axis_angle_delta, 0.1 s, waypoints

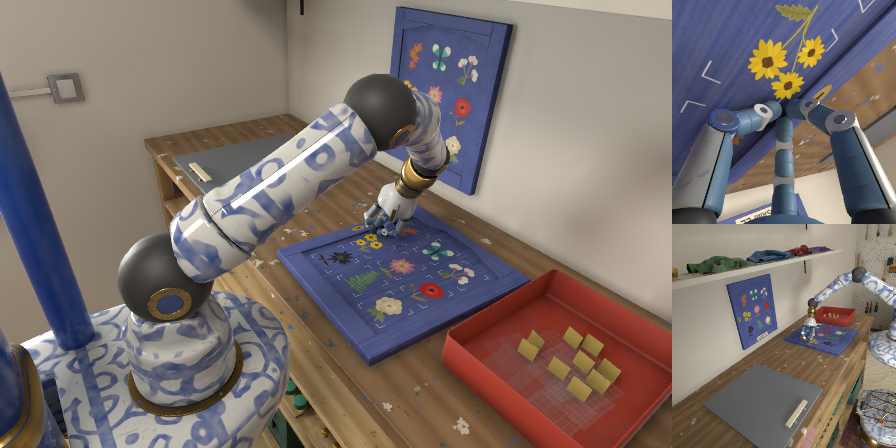R 587 183 34, -4 47 -88, -13 87 47, 7, tips 0 -12 146, 10 5 147, -10 6 146. Base. Camera -29 -462 593, 51 68 -53, 81 -59 3

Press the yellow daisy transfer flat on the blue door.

position: -0.2 -0.1 0.0; rotation: 0.05 0.89 0.46 0.1; gripper: 0.8; thumb: 0.0 -0.1 0.0; index: 0.1 0.0 0.0; middle: 0.0 0.0 0.0
base: 0.0 0.0 0.0
